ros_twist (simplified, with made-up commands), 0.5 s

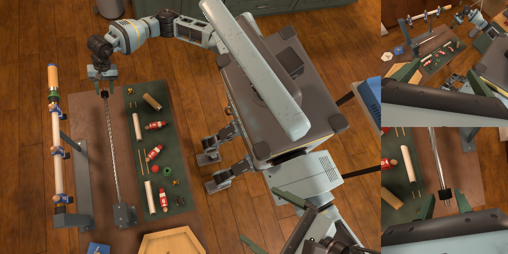R 560 -340 150, 21 33 -92, 98 -7 20, 45. L 253 291 556, 37 -65 -66, -83 -55 8, 110. Base. Camera 445 239 1075, -19 -32 -93, -95 31 9

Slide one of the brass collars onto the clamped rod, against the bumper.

right_twist: {linear: {x: -0.142, y: -0.077, z: -0.022}, angular: {x: 0.02, y: 0.12, z: 0.00}}
right_gripper: {position: 0.042}
left_twist: {linear: {x: 0.000, y: 0.000, z: 0.000}, angular: {x: 0.00, y: 0.00, z: 0.00}}
left_gripper: {position: 0.110}
cmd_vel: {linear: {x: 0.000, y: 0.000}, angular: {z: 0.000}}
